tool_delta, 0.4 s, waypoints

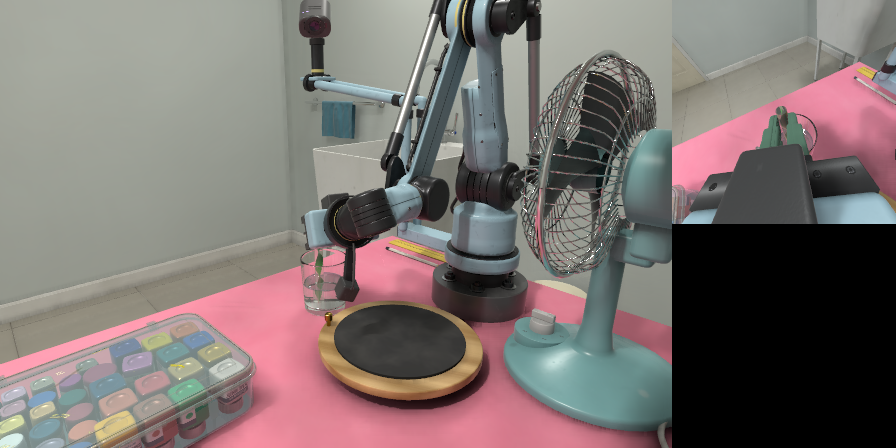R -28 230 660, -31 42 85, 94 0 35, 13. Camera 365, 0 30 95, 100 1 0

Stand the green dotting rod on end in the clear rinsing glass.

R500500500500500500531
